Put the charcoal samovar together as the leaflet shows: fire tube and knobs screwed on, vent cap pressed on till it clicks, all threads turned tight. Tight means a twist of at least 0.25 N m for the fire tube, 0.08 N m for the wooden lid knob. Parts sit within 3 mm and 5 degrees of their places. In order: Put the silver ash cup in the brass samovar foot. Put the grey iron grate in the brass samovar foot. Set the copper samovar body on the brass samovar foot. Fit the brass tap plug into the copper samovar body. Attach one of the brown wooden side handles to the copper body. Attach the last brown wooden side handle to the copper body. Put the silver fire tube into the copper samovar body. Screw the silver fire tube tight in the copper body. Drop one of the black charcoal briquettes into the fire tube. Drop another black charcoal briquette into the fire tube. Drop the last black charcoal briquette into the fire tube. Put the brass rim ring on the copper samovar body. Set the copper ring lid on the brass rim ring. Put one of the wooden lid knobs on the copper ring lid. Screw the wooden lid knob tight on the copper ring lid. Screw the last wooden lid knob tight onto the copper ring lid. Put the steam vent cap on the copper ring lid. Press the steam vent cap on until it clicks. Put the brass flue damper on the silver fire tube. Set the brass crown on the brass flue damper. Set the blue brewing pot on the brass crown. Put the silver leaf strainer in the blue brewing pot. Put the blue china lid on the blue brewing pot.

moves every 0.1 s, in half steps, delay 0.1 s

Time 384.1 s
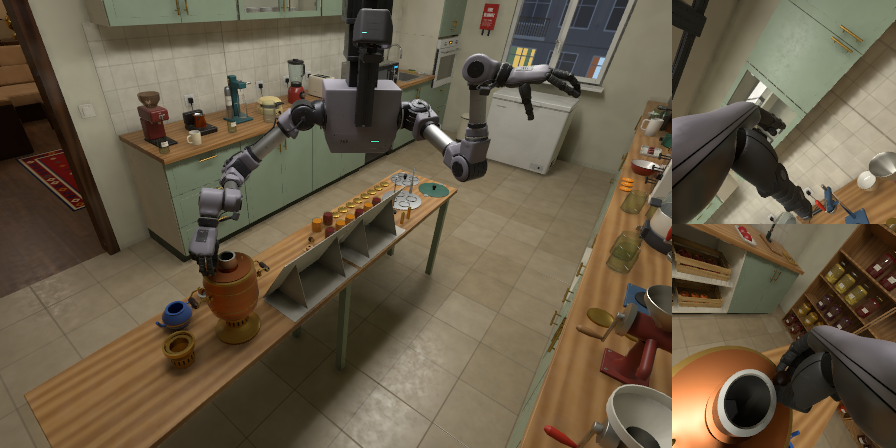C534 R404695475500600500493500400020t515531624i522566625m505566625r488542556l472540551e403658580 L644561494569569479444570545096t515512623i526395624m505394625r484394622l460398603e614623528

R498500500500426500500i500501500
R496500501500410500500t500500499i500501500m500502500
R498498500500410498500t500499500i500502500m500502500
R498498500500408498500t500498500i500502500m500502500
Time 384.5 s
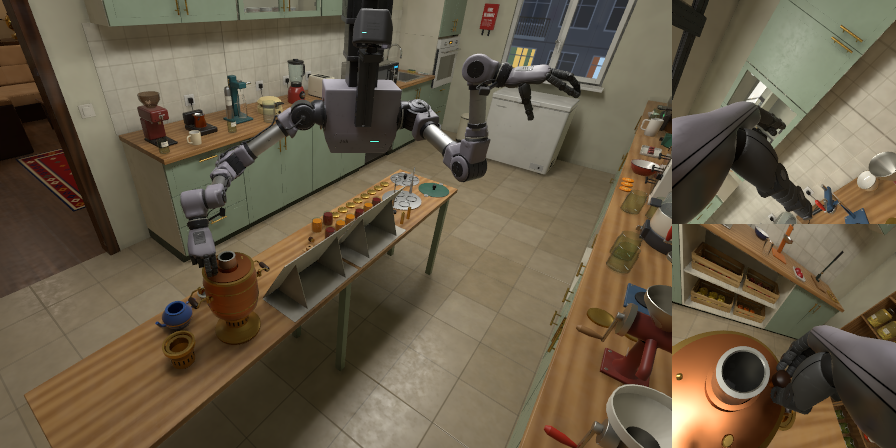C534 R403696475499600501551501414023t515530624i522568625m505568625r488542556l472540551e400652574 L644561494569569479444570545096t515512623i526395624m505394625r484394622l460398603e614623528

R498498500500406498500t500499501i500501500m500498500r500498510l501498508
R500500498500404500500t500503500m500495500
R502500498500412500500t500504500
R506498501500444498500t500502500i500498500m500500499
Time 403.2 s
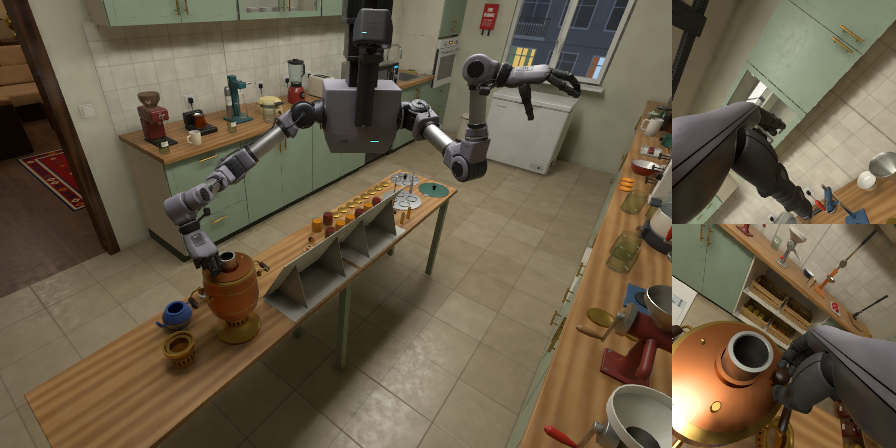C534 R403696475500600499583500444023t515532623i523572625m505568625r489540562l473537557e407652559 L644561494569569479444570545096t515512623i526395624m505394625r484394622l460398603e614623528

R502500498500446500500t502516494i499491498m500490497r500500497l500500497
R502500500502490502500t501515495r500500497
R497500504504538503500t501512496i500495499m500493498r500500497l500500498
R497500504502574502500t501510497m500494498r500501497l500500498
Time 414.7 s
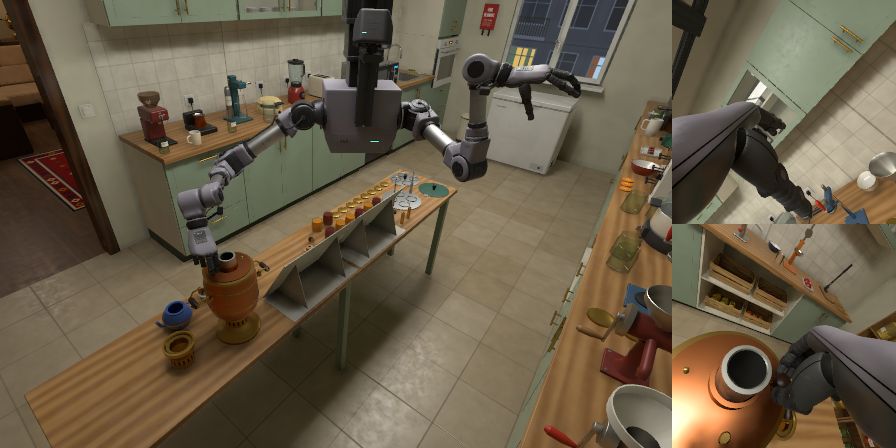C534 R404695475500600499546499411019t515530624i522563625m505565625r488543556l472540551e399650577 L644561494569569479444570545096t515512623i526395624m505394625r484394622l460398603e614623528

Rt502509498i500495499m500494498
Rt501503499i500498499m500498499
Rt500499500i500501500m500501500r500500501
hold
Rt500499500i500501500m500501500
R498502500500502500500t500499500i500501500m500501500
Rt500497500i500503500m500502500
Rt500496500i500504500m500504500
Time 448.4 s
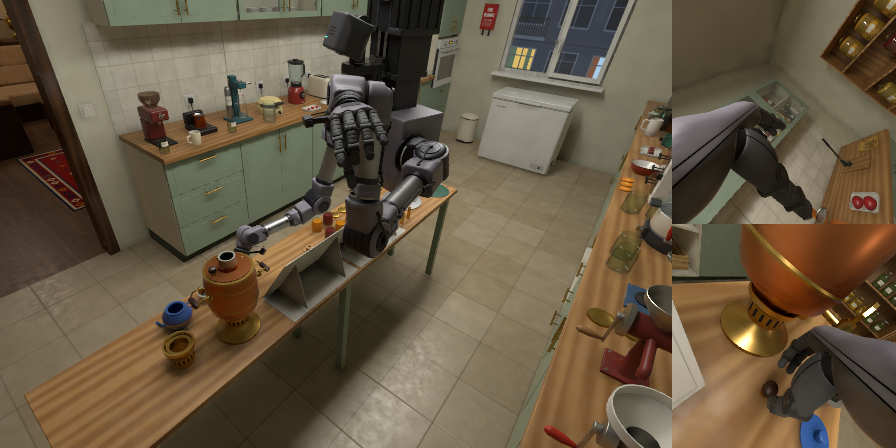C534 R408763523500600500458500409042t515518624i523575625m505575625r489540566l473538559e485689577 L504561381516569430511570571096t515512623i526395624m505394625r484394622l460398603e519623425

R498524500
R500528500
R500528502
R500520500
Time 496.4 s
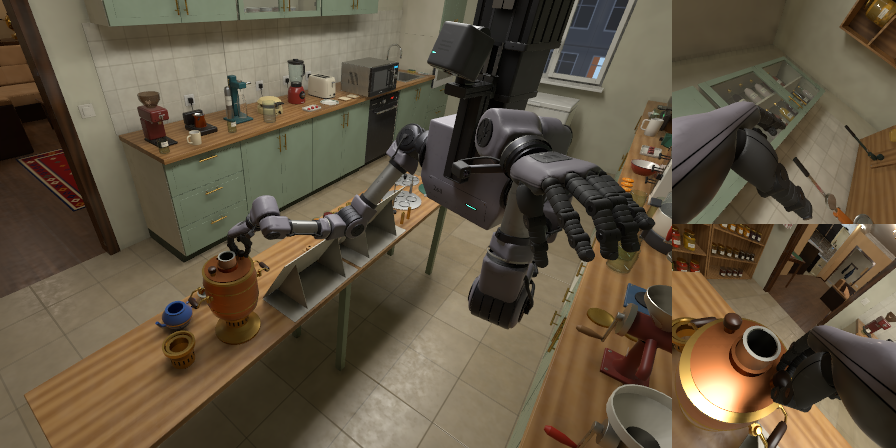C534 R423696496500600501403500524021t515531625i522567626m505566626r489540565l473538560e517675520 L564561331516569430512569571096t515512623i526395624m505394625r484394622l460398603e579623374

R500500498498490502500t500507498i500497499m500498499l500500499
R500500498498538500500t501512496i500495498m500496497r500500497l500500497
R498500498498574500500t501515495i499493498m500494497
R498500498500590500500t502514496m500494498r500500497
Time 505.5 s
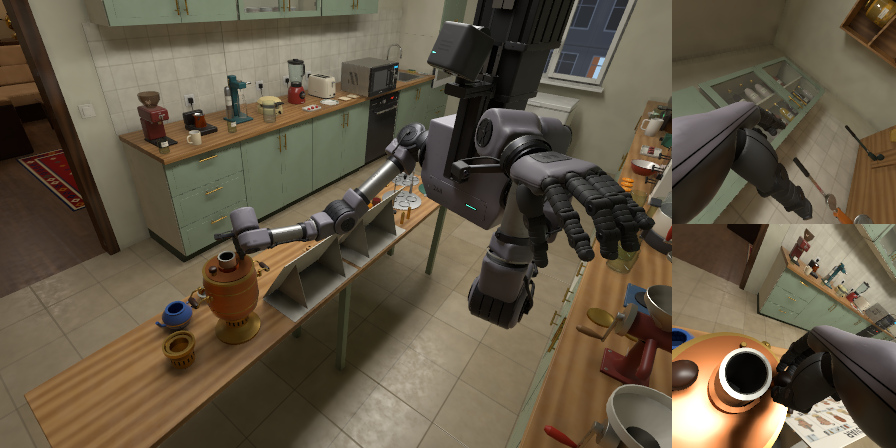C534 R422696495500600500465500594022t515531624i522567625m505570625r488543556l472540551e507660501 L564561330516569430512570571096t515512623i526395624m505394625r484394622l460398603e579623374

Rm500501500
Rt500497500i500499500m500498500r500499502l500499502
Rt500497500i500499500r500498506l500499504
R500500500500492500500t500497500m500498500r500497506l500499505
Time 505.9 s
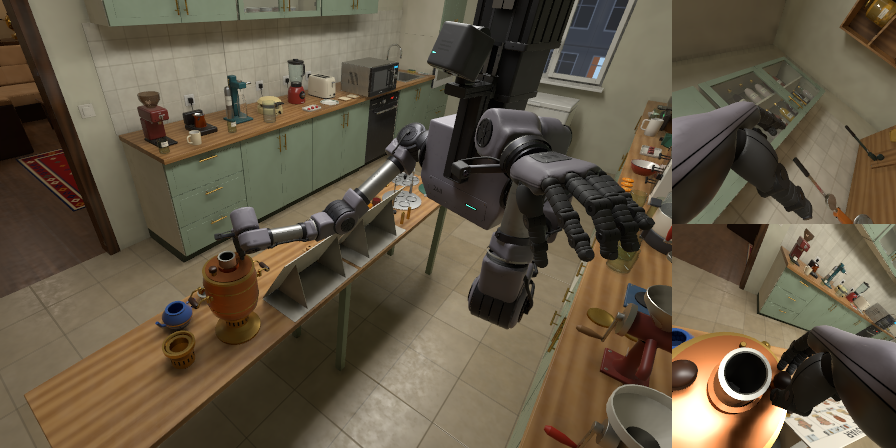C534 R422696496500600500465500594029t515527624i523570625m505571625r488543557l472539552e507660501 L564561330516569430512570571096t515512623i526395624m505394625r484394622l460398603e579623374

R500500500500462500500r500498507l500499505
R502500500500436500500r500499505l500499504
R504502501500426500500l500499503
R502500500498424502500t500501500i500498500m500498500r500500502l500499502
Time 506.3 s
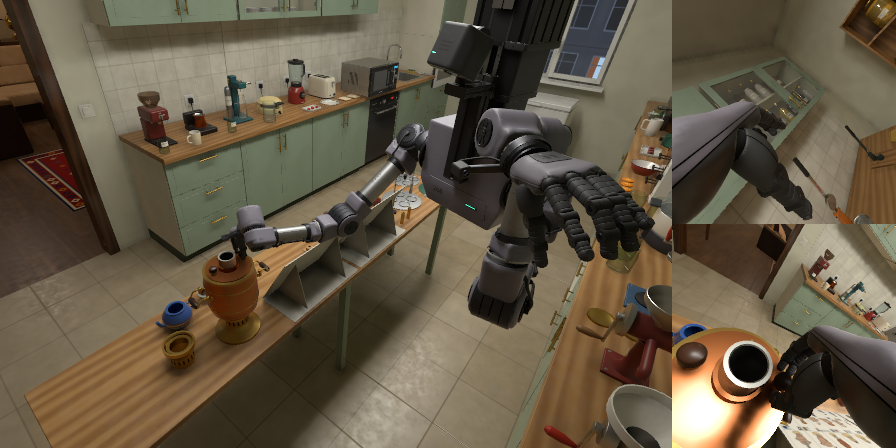C534 R423696495501600500436500577030t515524624i523570625m505570625r489540565l473538558e513669507 L564561330516569430512569571096t515512623i526395624m505394625r484394622l460398603e579623374

R500500502498424502500t500504500i500495500m500495500
R502500500500430500500t500508500i499492500m500492500
R502500500500462500500t500509500i500495500m500495500
Rt500503500i500495500m500500499
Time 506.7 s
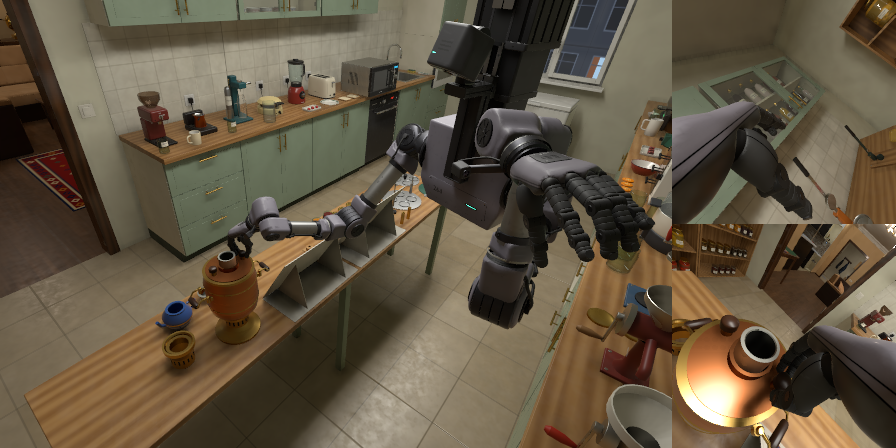C534 R423696496500600500408500539023t515528624i522565625m505566625r489540566l473537559e517674516 L564561331516569430512569571096t515512623i526395624m505394625r484394622l460398603e579623374

Rt500502499i500498499m500498499
R500500500500508500500t501510497i500494498m500494498r500500497l500501498
R500500500500524500500t501515495i499492497m500491497l500500497
R498500500500538500500t501512497i500494498m500493498r500500497
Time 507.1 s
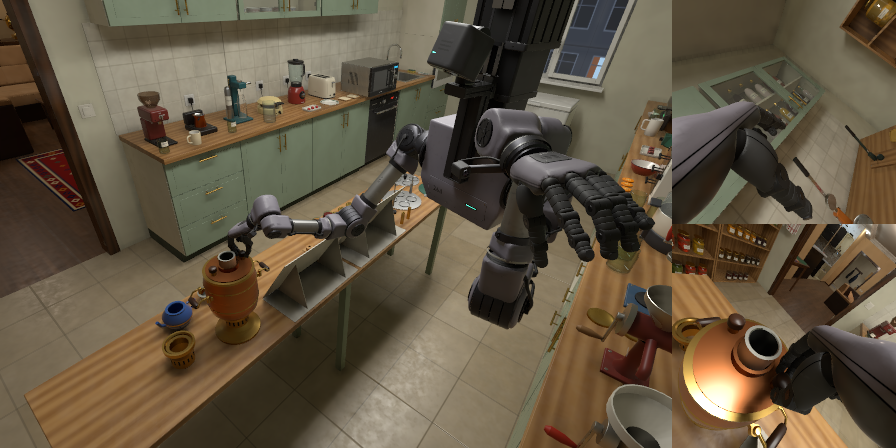C534 R423696496500600500407500538019t515530624i522563625m505564625r489540565l473538558e517674515 L564561330516569430512570571096t515512623i526395624m505394625r484394622l460398603e579623374

R498500500500544500500t502512496i499493498m500492497r500500497l500500498
R500500500500546500500l500500498
R500500500500546500500t504513496r500500497l500500498
R500500500500546500500t504516495m500492497r500500497l500500498
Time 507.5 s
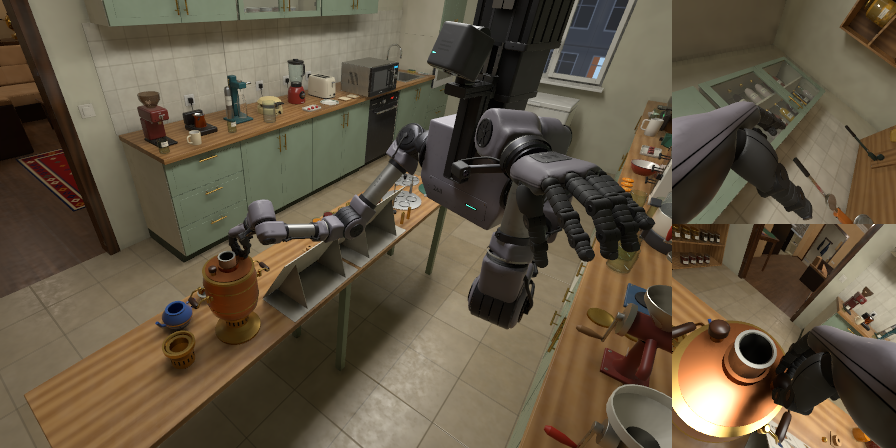C534 R423696495500600500425500566018t513530624i522562625m505564625r489540561l473538555e514670509 L564561330516569430512570571096t515512623i526395624m505394625r484394622l460398603e579623374

R498500500500546500500t505518495i499493498m500491497l500501498
R498500502502542500500t505520494i499492498r500501497l500501498
R500500502502524498500t504516496i500495499m500491497l500501498
R502500502500510498500t504514496i500497499m500492497
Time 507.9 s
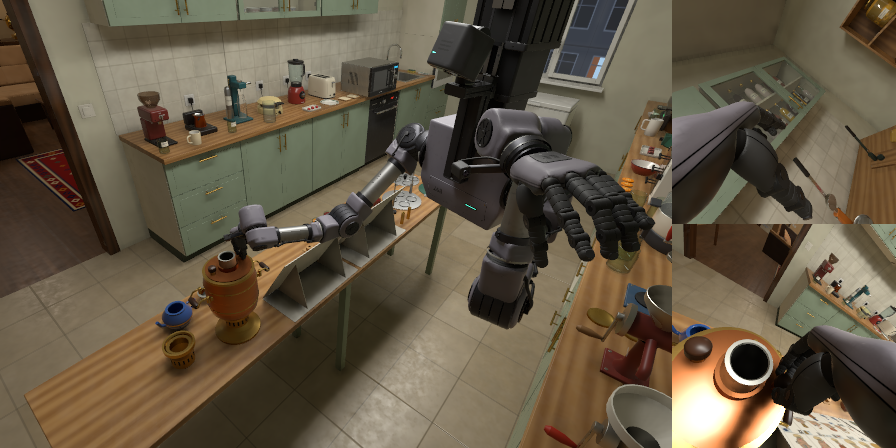C534 R422696495499600500447500585017t514530624i522560625m505564625r488540558l473538553e510665504 L564561330516569430512570571096t515512623i526395624m505394625r484394622l460398603e579623374

R502500502500502500500t505516495i500495498m500490496r500501499l500501499
Rt505518494
Rt503514496i500495498m500493497
Rt501504499i500499500m500498499
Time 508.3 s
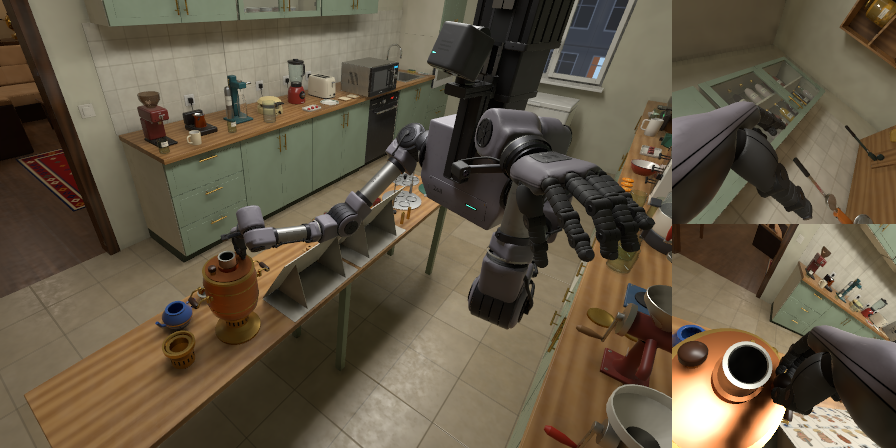C534 R422696495500600500450500587019t514529624i522562625m505565625r488542556l472539551e510664503 L564561330516569430512570571096t515512623i526395624m505394625r484394622l460398603e579623374

Rt500499500i500501500m500501500r500499501l500499500
Rt500499500
Ri500501500m500501500
Rt500499500i500501500m500502500
Rt500497500i500504500m500504500
Rt500495500i501507500m500505500r500499503l500500503
Rt501495500r500499505l500499505
Rt501498500r500499506l500500506
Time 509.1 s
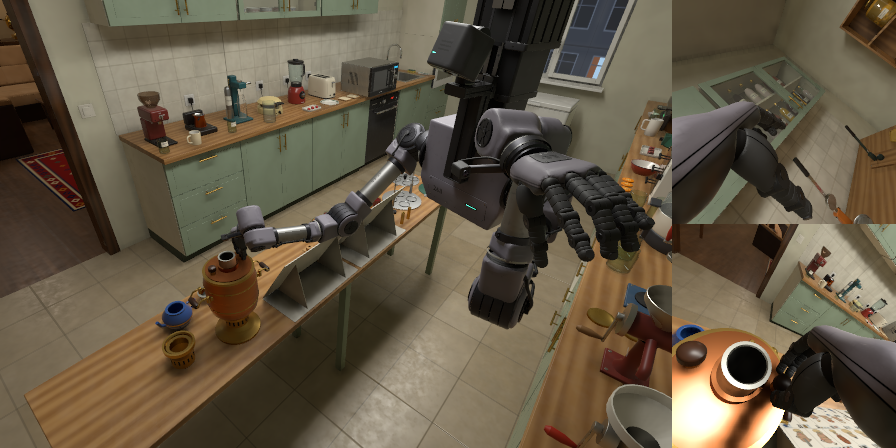C534 R423696496500600500450500587030t514524624i522568625m505570625r489540559l473538553e510664504 L564561330516569430512570571096t515512623i526395624m505394625r484394622l460398603e579623374

R500498500r500500505l500499505
R500492500r500500504
R500482500
R501470504498498500500l500500501
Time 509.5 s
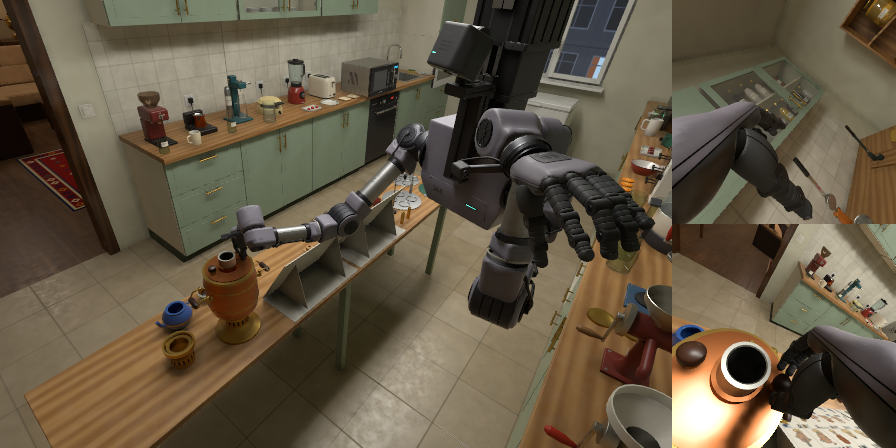C534 R423695496500600500450500587032t515523624i523570625m505571625r489540565l473537559e509664503 L564561330516569430512570571096t515512623i526395624m505394625r484394622l460398603e579623374

R505462509496494499500t500502500i500499500m500498500r500500501
R513462520492488499500t500503499
R519466530486482498500t501510498i500497499m500495498r500500498l500501498
R525472541482474499500t500500501i500501500m500499499r500501500l500501500
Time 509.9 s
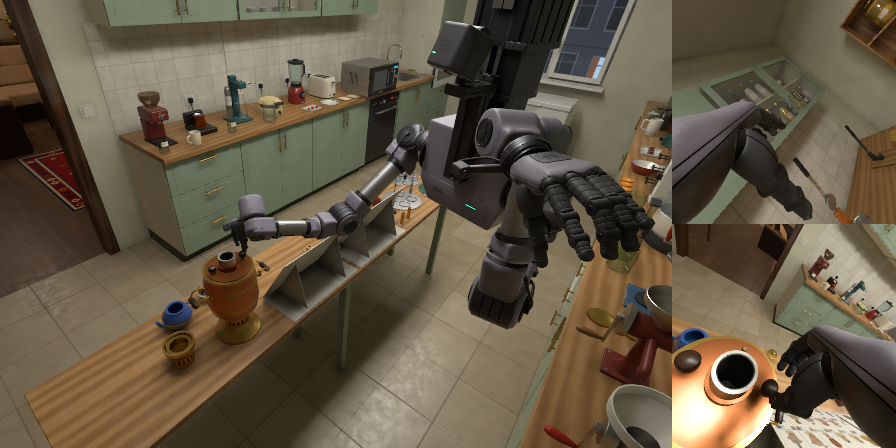C534 R425687498501600495445504583029t515525624i522569625m505569625r489540566l473537560e510667509 L564561330516569430512570571096t515512623i526395624m505394625r484394622l460398603e579623374

R529478546482470499500t501505499i500498500m500497499r500500499l500500499
R530480548480470497500t500496501i500501501m500502501r500500501l500499501
R528480548480470497500
R528480548480470499500l500500501
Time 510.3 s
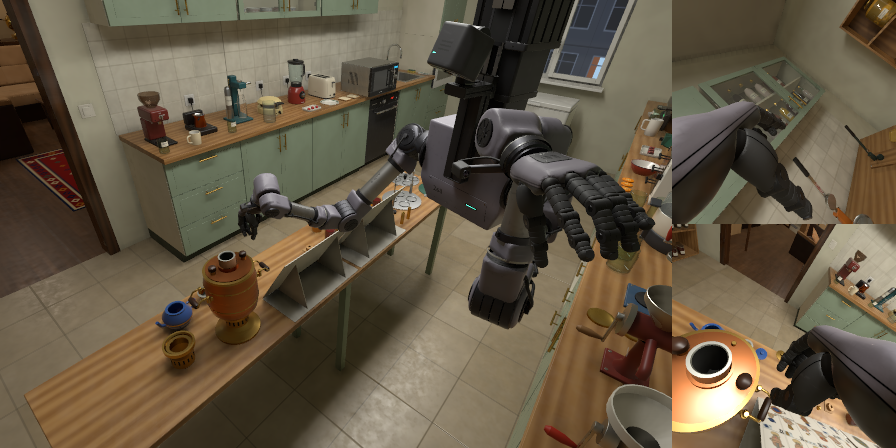C534 R431682508504598481428516567025t515528624i522568625m505567625r489540565l473537559e512673530 L564561330516569430512569571096t515512623i526395624m505394625r484394622l460398603e579623374

R528480548480470499500
R528480551478468498500
R528482548480468499500
R532494536486470500500
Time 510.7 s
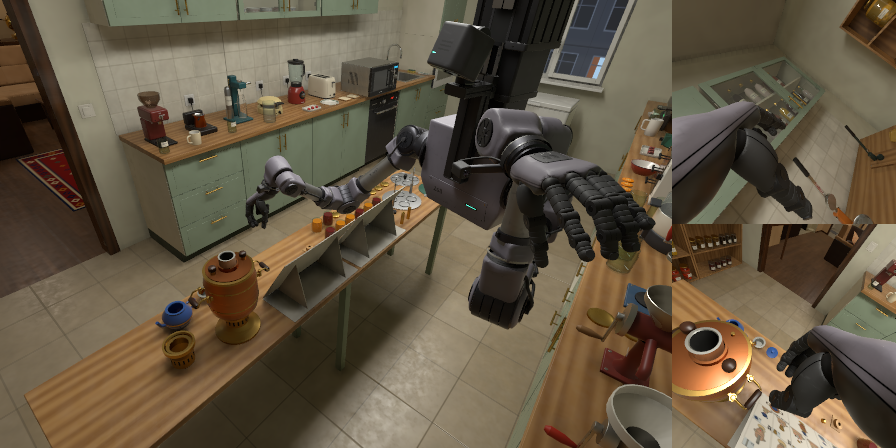C534 R437677518510595470414524546028t515525624i522569625m505569625r489540566l473538560e514665567 L564561330516569430512569571096t515512623i526395624m505394625r484394622l460398603e579623374

R533508518494472501500
R536526502503472505500
R538540492510472510500
R539552484516474513500
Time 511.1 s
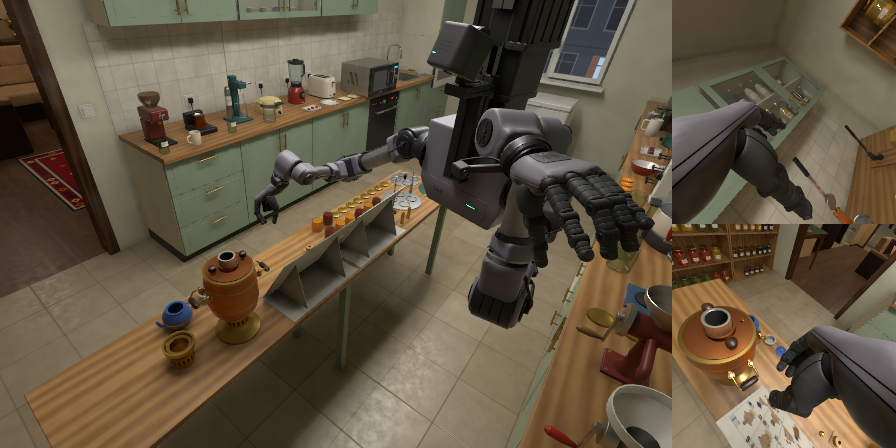C534 R446681521514595472406522525028t515525624i522569625m505569625r489540566l473538560e520657584 L564561331516569430511569571096t515512623i526395624m505394625r484394622l460398603e579623374

R540556482518474515500
R542558479520474516500
R540556482520476514500
R536552482518478513500
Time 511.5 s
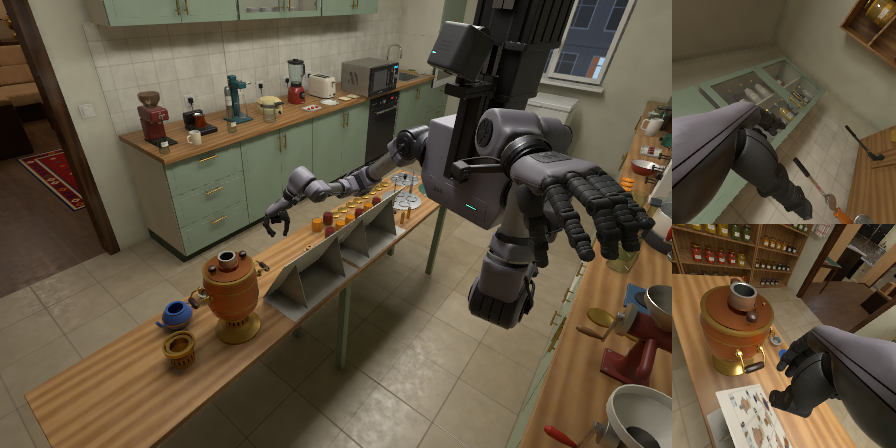C534 R454693518508599488401509508028t515525624i522569625m505569625r489540566l473538560e534675572 L564561331516569430512569571096t515512623i526395624m505394625r484394622l460398603e579623374

R531544485516480513500
R524532490513484508500
R515520495507490505500
hold
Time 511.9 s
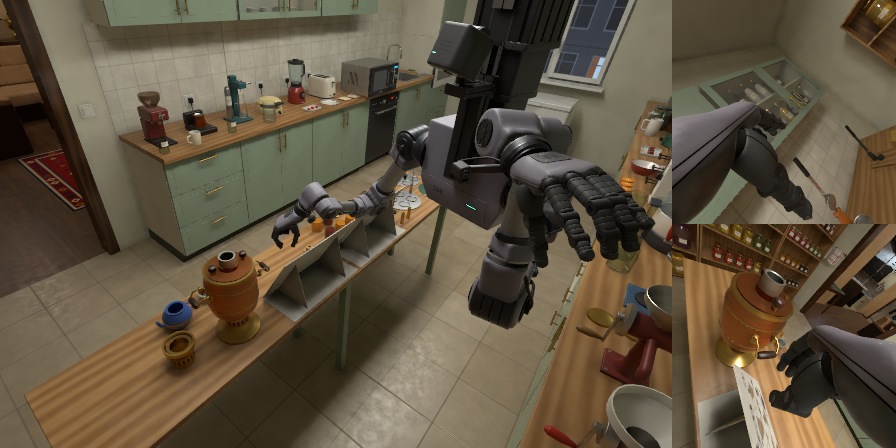C534 R460701516501600500400501494028t515525624i522569625m505569625r489540566l473538560e545683564 L564561330516569430512570571096t515512623i526395624m505394625r484394622l460398603e579623374

hold
R500500500
hold
B500499500
B499493503
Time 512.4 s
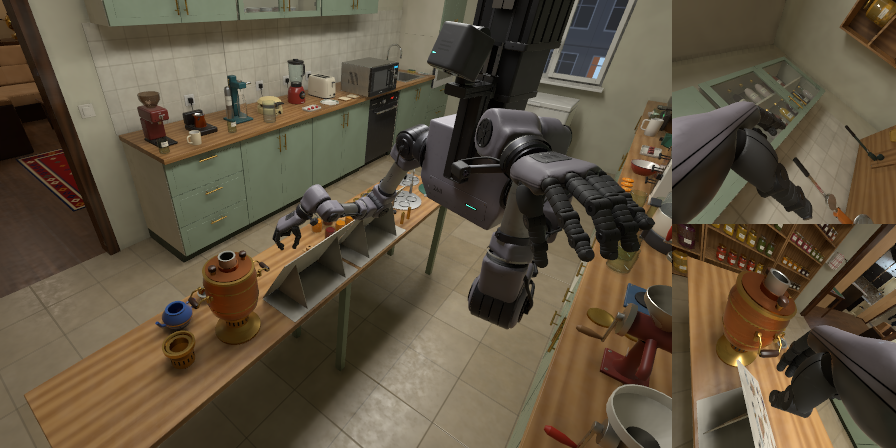C534 R461702515500600500400500494028t515525624i522569625m505569625r489540566l473538560e546683564 L564561330516569430512570571096t515512623i526395624m505394625r484394622l460398603e579623374

B498483508
B497472513
B496461518
B496453522
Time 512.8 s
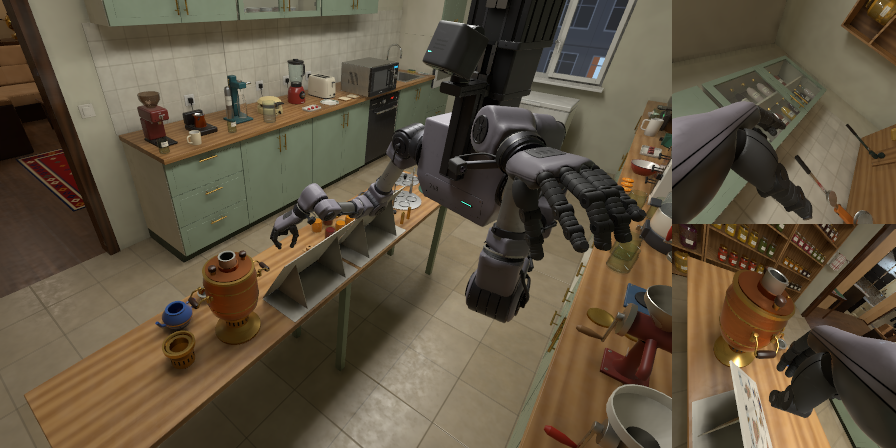C534 R456702519500600500400500491028t515525624i522569625m505569625r489540566l473538560e538683572 L564561337518569430510569571096t515512623i526395624m505394625r484394622l460398603e578623383

B495444526
B495439529
B494435531
B494434531
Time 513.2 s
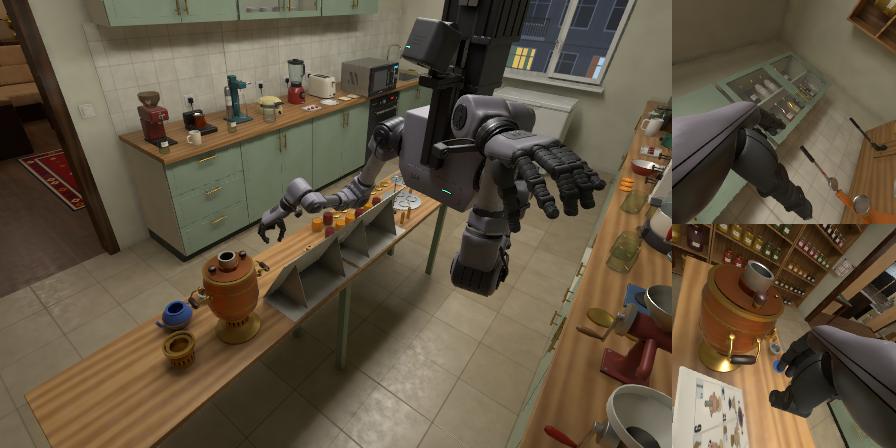C534 R441702528500600500401500483028t515525624i522569625m505569625r489540566l473538560e518683588 L565561355524569432504569572096t515512623i526395624m505394625r484394622l460398603e574623403

B494434531
B495437530
B496444526
B496449524
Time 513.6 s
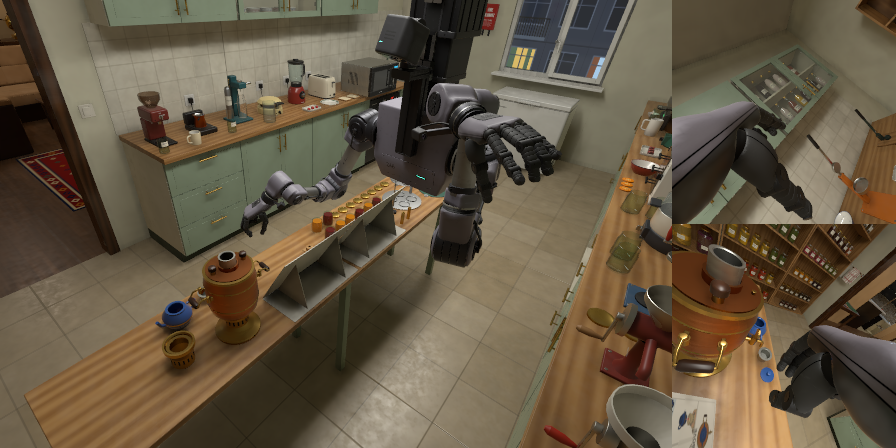C534 R424702537500600500404500474028t515525624i522569625m505569625r489540566l473538560e495683603 L562561377530569434497569572096t515512623i526395624m505394625r484394622l460398603e568623424

B496457520
B496467516
B497477511
B499488506
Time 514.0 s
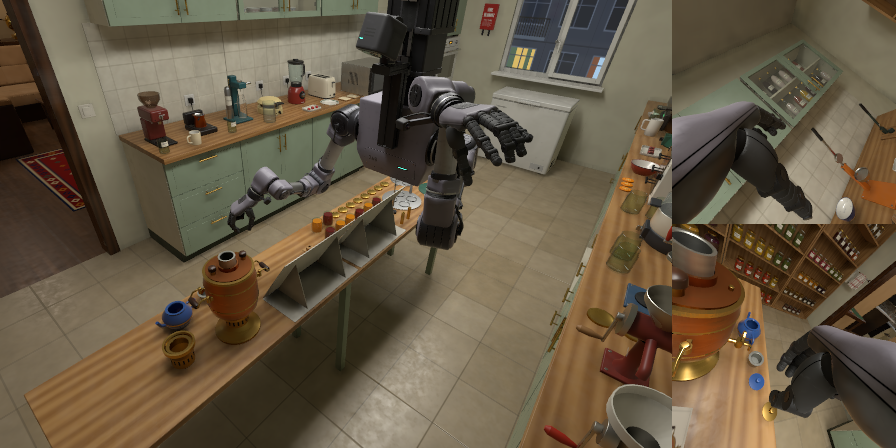C534 R413702542500600500405500468028t515525624i522569625m505569625r489540566l473538560e482683611 L560561389534569436493569572096t515512623i526395624m505394625r484394622l460398603e563623436

hold
hold
hold
hold
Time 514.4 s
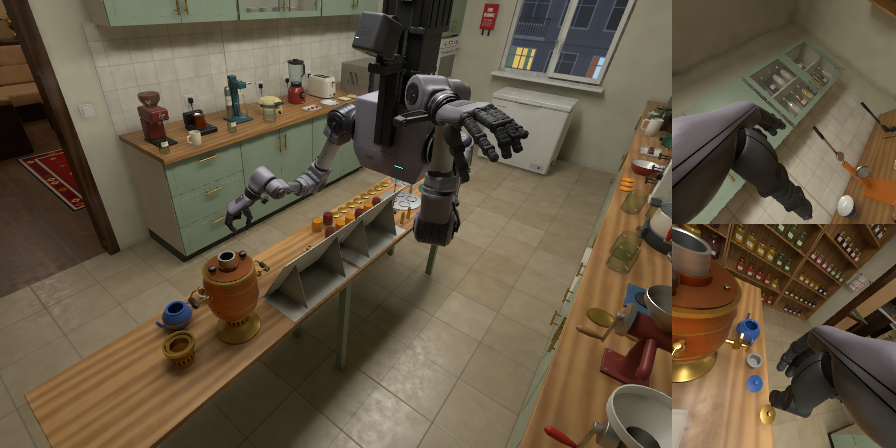C534 R412702542500600500405500468028t515525624i522569625m505569625r489540566l473538560e481683611 L560561390534569436492570571096t515512623i526395624m505394625r484394622l460398603e563623436

hold
hold
R505506505500496500500
R514514511500492500500
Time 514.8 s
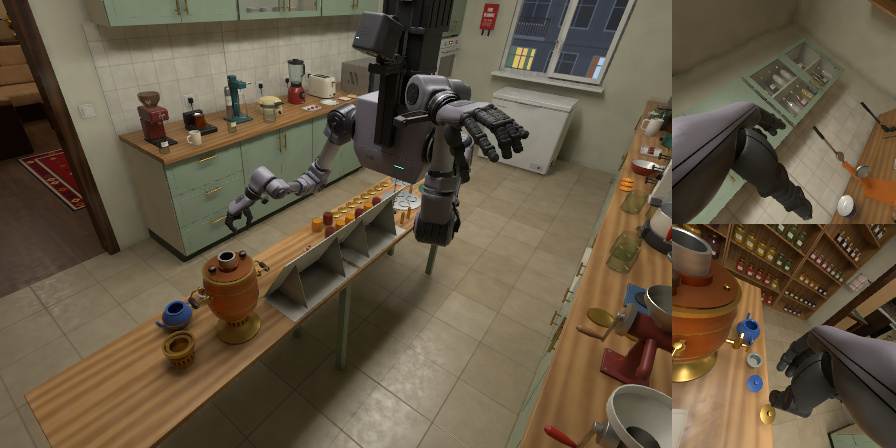C534 R412702542500600500405500467028t515525624i522569625m505569625r489540566l473538560e481683612 L560561390534569436492570571096t515512623i526395624m505394625r484394622l460398603e563623436

R525528521500484500500
R536540528500476500500
R544550538500470500500
R549556543498468500500
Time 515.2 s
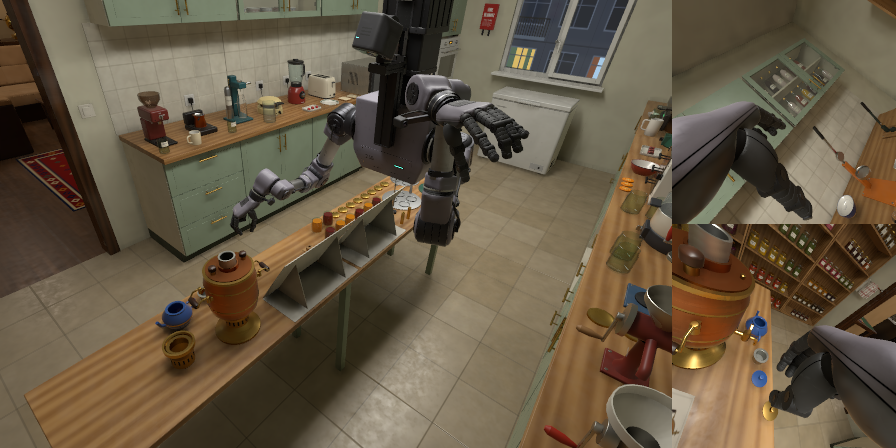C534 R417707546500600500410500457028t515525624i522569625m505569625r489540566l473538560e484679622 L560561390534569436492569572096t515512623i526395624m505394625r484394622l460398603e563623436

R553558546498466500500
R555558544500464500500
R555560544500464500500
R553560544498464498500
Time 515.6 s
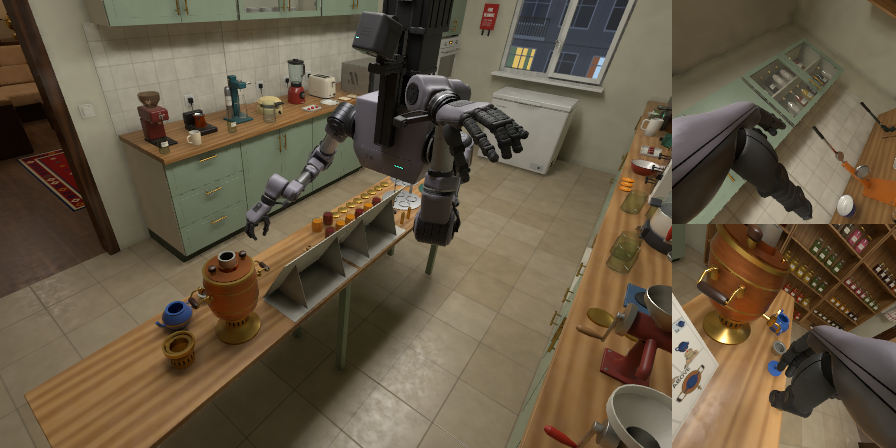C534 R429721556499600500426500433028t515525624i522569625m505569625r489540566l473538560e490666645 L560561391534569436492569572096t515512623i526395624m505394625r484394622l460398603e563623436

R553560546498464498500
R551558543500466500500
R555560544500464500500
R553558544500466500500
